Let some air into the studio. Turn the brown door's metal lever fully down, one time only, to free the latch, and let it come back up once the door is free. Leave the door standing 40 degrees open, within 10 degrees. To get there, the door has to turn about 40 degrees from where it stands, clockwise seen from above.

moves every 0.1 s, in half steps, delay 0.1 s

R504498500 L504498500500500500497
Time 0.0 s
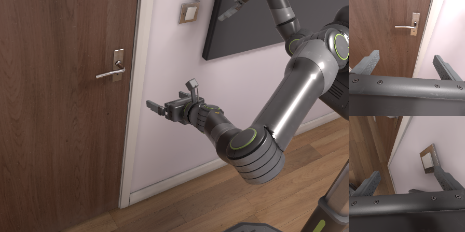C542 R566663587439579509468466589110e643668549 L524695484448537577584503555110e565639379

L498496504502496498500
L491492515503492492490
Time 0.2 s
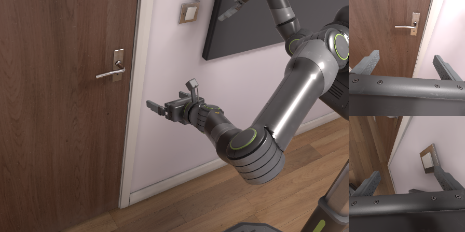C542 R566663587439579509468466589110e643668549 L524695485448538577583503555110e565639379

L482488526505486486500
L473484537508480481484
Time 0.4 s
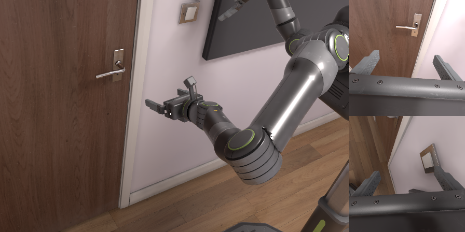C542 R566663587439579509468466589110e643668549 L522695487446539575581498559103e564641380

L470482543510476479500
L470482543508476477493
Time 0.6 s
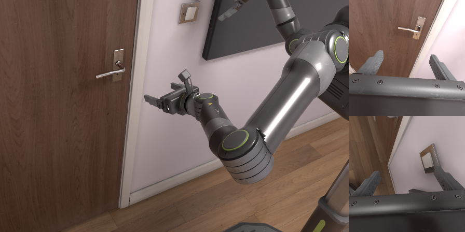C542 R566663587439579509468466589110e643668549 L518692493442541571574488567094e560647385

L470484541508476477500
L472484541510476477494
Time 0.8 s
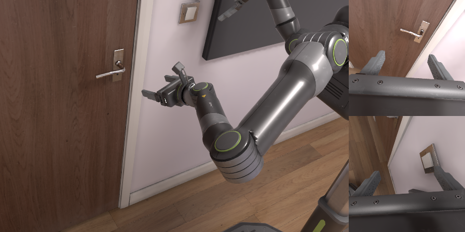C542 R566663587439579509468466589110e643668549 L514691497440544567566480573087e558652390

L472484543510474477500
L472482543508476477493
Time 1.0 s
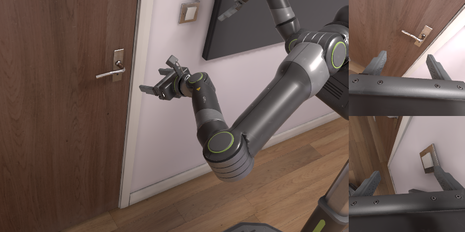C542 R566663587439579509468466589110e643668549 L512690501438546564559473576081e557655392

L472482543508476477500
L472484543510476477494
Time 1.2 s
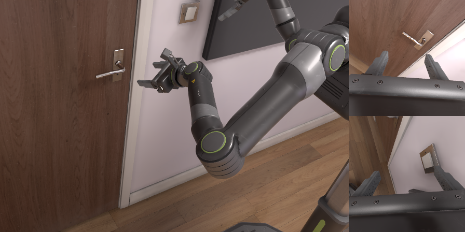C542 R566663587439579509468466589110e643668549 L508688506437550559549466580074e554661399

L472484543510476477500
R504498498 L472482543510476477493
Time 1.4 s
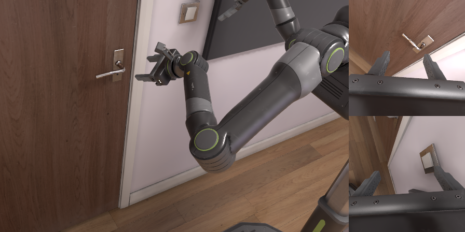C542 R566663587439579509468466589110e643668549 L504686512436555554535458584068e550669411

L472482543508476479500
L472484543508476479494
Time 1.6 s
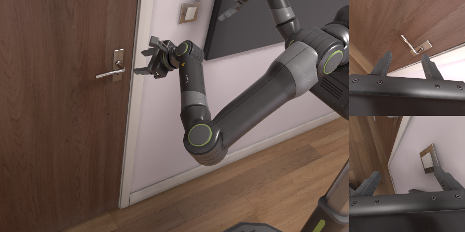C542 R566663587439579509468466589110e643668549 L501685516436558551526453585061e549671415

L474484543510474477500
L474482543510474477495
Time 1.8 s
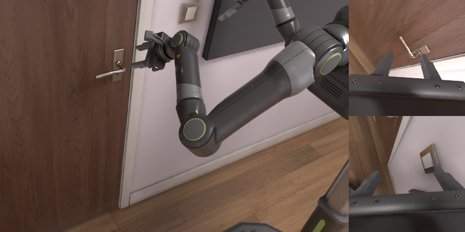C542 R566663587439579509468466589110e643668549 L498684521437562547514449585055e547674425

L474482543508476477500
L474482543508476477500
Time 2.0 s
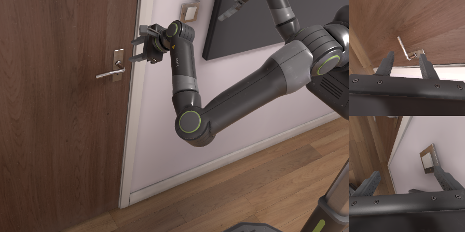C542 R566663587439579509468466589110e643669549 L494682526438566544501445584050e544676434

L474482543510476479500
L474484543510476479500
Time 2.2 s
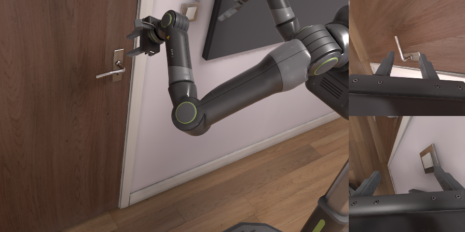C542 R565663587439579509468466589110e643669549 L490680532441571540485443581050e542675448

L474484543510476477500
L474482543508476477500
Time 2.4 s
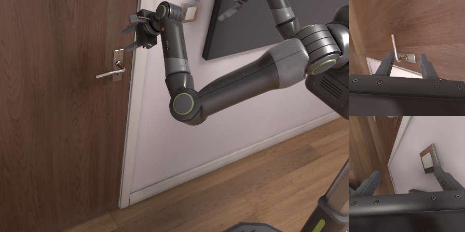C542 R566663587439579509468466589110e643669549 L488679536443573537476442578050e541675453

L477484536508478481500
L484486528507484487500
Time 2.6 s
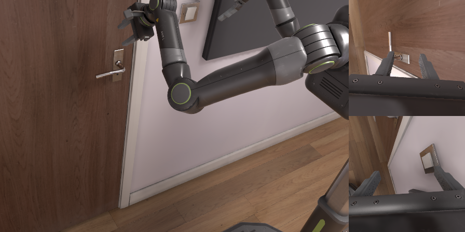C542 R565663587439579509468466589110e643669549 L484677542447578534462442572050e539671464

L493490515503490492500
L500494504
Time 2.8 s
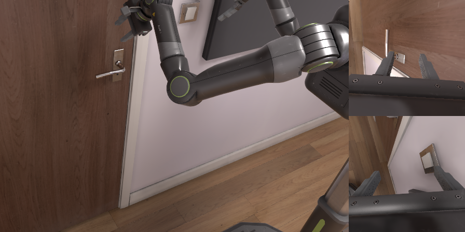C542 R565663587439579508468466589110e643669549 L483676544449579534458443570050e538670466

hold
hold
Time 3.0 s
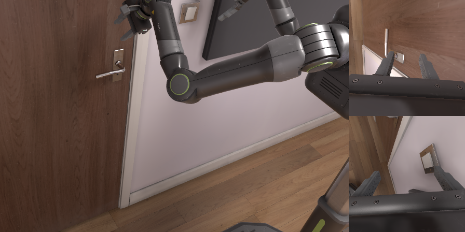C542 R566663587439579509468466589110e643669549 L483676544449579533456443570050e538669468

hold
hold
hold
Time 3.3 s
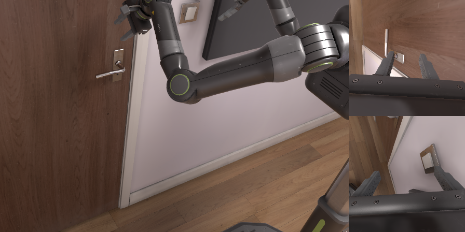C542 R566663587439579508468466589110e643669549 L483676544449579533456443570050e538669468

L506496497
hold
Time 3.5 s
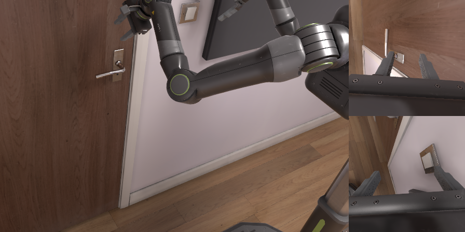C542 R566663587439579508468466589110e643669549 L483676544449579533456443570050e538669468

hold
hold
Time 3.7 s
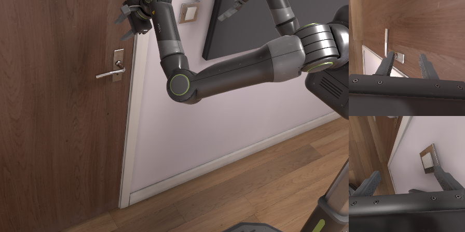C542 R566663587439579508468466589110e643669549 L483676544449579533457443570050e538669468

hold
R504502500 L504500500
R504512500e501510506 L504510500e501514508
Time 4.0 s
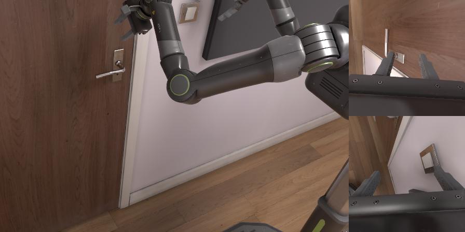C542 R566663587439579509468466589110e643669549 L483676544449579533457443570050e538669468

R504526498e499526506 L504526500e501528506
R504538498e500536504 L504538500e501540506
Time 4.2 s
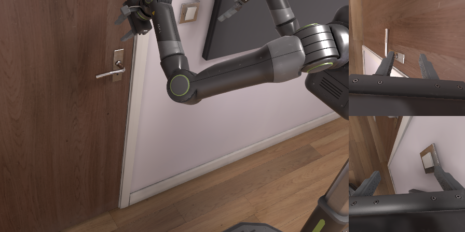C542 R566665587439579509468466589110e643670549 L483677544449579533457443570050e538671468

R504546500e502542502 L504546500e503544506
R504550500e502544502 L504548498e504546504
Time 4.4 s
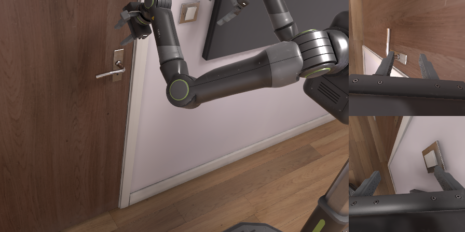C542 R566669587439579508468466589110e643674549 L483682544449579533457443570050e538675468

R504544498e500540504 L504542498e503542506
R504538498e500536504 L504536500e501540506
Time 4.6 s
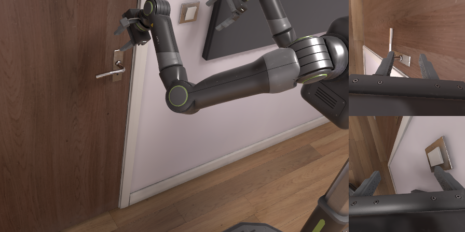C542 R566675587439579508468466589110e643679548 L483688544449579533456443570050e539680468

R504536500e501536506 L504534500e501538508
R504536500e501536506 L504536500e501540506
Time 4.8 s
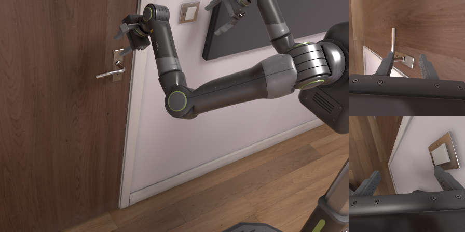C542 R566680587439579508468466589110e643684548 L483692544449579533457443570050e539685468

R504536500e499536506 L504536500e501540506
R504538500e501538506 L504538500e501540506
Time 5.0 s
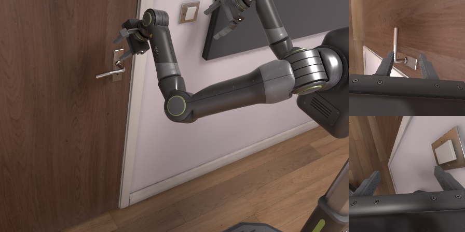C542 R566684587439579509468466589110e643688548 L483696544449579533457443570050e539689468

R504540498e500538504 L504538498e501540506
R504538498e500538504 L502536498e501540506
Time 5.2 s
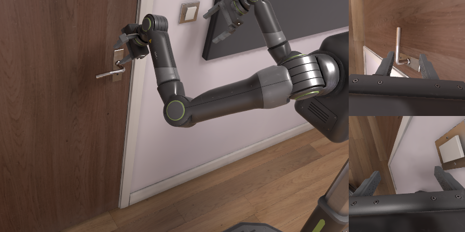C542 R566688587439579509468466589110e643693548 L483701544449579533457443570050e539694468

R504538498e501538506 L502536498e501540506
R504534500e499536508 L504532500e499538508
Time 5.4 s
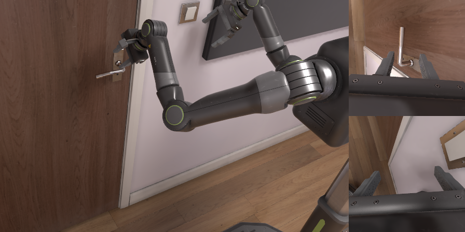C542 R566693587439579508468466589110e643697548 L483706544449579533457443570050e539698468

R504522500e497526510 L504522500e497530508
R504508500
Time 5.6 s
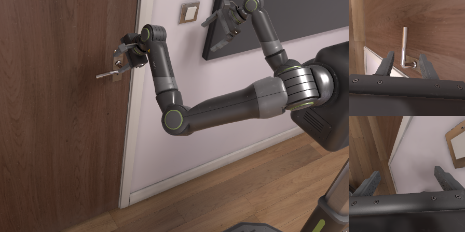C542 R566697587439579509468466589110e643702548 L483710544449579533456443570050e539703468

hold
R504498498
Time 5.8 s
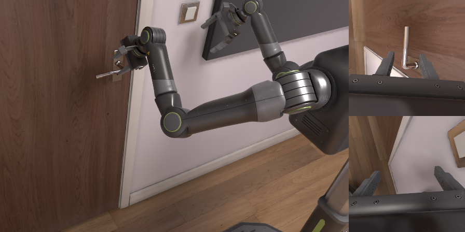C542 R566698587439579509468466589110e643704549 L483711544449579533456443570050e538704468

L504500498
hold
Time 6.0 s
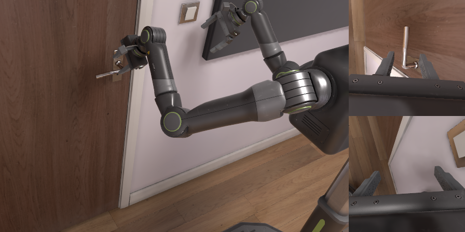C542 R566698587439579509468466589110e643703549 L483711544449579533457443570050e538704468

L502502500
L492512503
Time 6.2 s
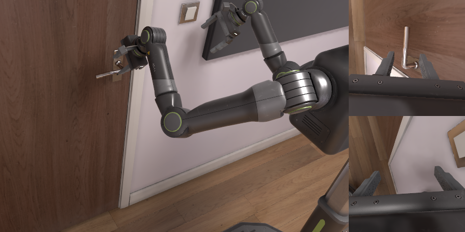C542 R566698587439579508468466589110e643703549 L483711544449579533457443570050e538704468

L478528504
L463546511
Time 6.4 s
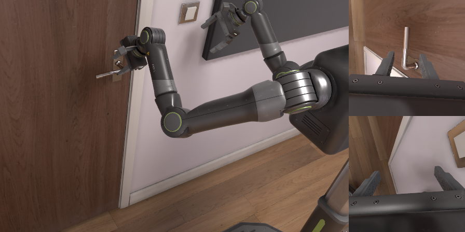C542 R566698587439579508468466589110e643703549 L481713544449579533456443570050e539705469

L451562519
L456560520
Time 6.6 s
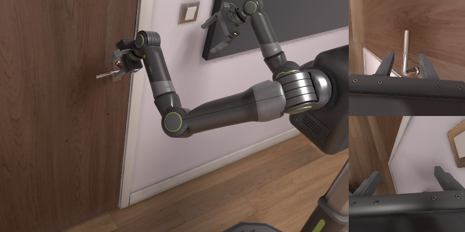C542 R566698587439579509468466589110e643703549 L478717545449579533456443570050e539705469

L465550517500498502460
L477536514502498502460
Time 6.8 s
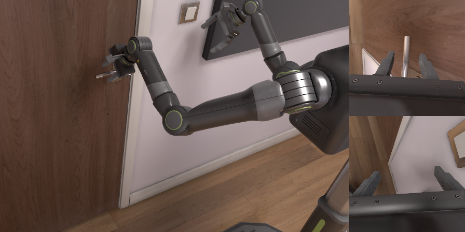C542 R566698587439579509468466589110e643703549 L472725548449580533456443570050e540705472

L485524509502500502460
L492512505
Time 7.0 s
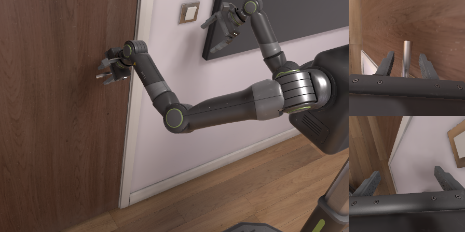C542 R566698587439579509468466589110e643703549 L469729549449579533456443569050e541705475

L500502502500500500460
hold
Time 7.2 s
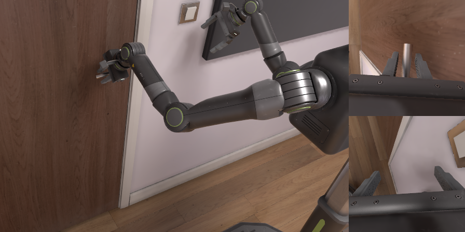C542 R566698587439579509468466589110e643703549 L468731550448579533456442569026e541705476

hold
hold
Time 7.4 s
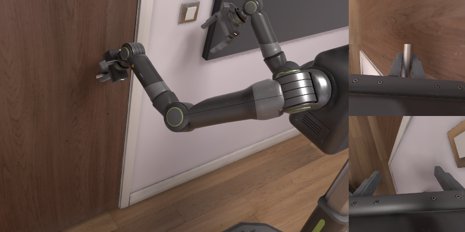C542 R566698587439579508468466589110e643703549 L467731550448579533456443569016e541705476

hold
hold
L506502501505500491500
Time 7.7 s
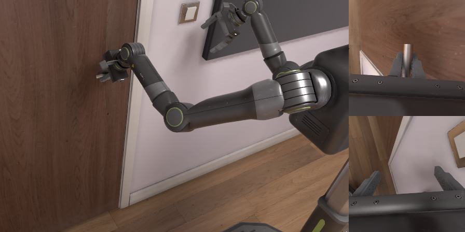C542 R566698587439579508468466589110e643703549 L467731550448579533457443569016e541705476

L508512501512500481500
L510522503518498472500
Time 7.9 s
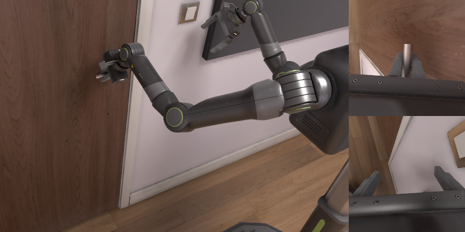C542 R566698587439579509468466589110e643703549 L468732550451580536455442568016e541705475

L512526505519498468500
L515526507519498466500
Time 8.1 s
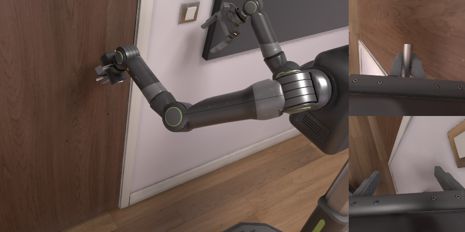C542 R566698587439579509468466589110e643703549 L468735551460582541449443564016e539704474

L517526508521498466500
L519524508521498466500
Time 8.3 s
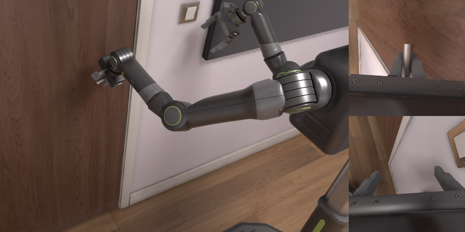C542 R566698587439579509468466589110e643703549 L470737551470583547443444560016e538702474

L519522510519498466500
L521522512519498466500
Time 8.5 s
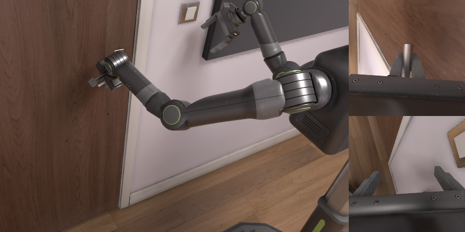C542 R566698587439579509468466589110e643703549 L471740552480582554436447556016e537701473

L523520512519498466500
L525520514519498464500
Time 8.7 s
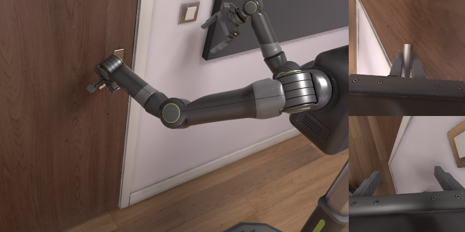C542 R566698587439579509468466589110e643703549 L473742553489579560430451552016e537700474

L525518514519498464500
L523514512513498471500
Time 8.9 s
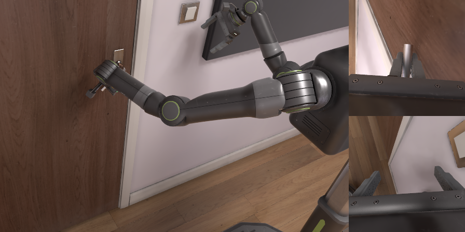C542 R566698587439579509468466589110e643703549 L475744555500574567424456548016e536697476

L523514510510498477500
L523514510504500482500
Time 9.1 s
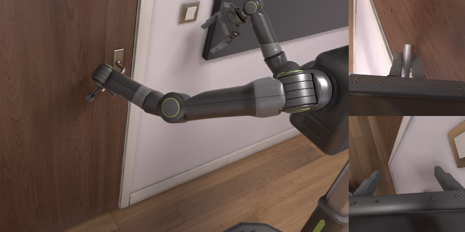C542 R566698587439579509468466588110e643703549 L475744555503571570422458546017e535697477

R502500502
R504500504
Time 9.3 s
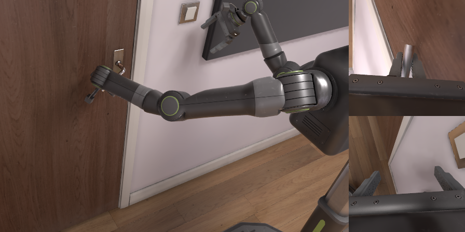C542 R566698587439579509468466588110e643703549 L475744555505570572421459545017e535695478

hold
L523516506
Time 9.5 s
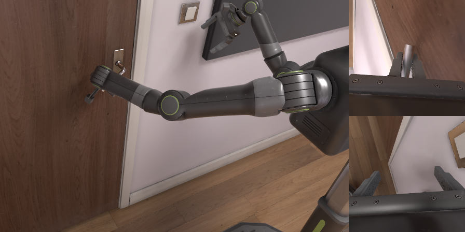C542 R566698587439579509468466588110e643703549 L476744555505570572421459545017e535695478

L528516495495502492500
L536516481495504492500
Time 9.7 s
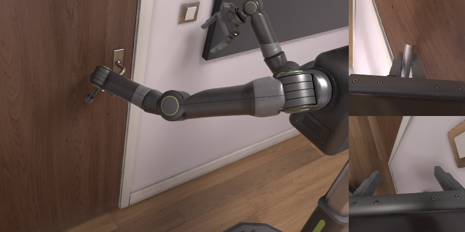C542 R566698587439579509468466589110e643703549 L476744555505570572421459546017e535695478

R504498498 L546516456497508492500
R506496495 L555514439495512492500
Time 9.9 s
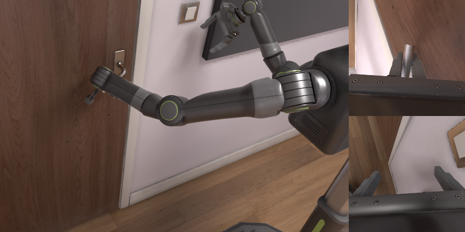C542 R565699587439579508468466589110e643704549 L478744551507570571422459548017e535699470

L551512423490514501500
L542506416487514511500
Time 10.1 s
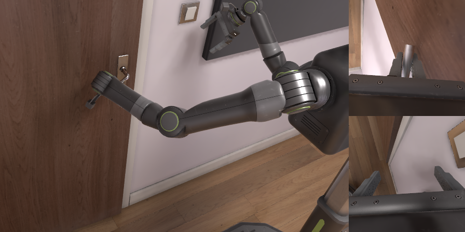C542 R565698587439579509468466589110e643704549 L482744542511571569427459554016e536703460

L529498419484512522500
R504498502 L517488424484512526500
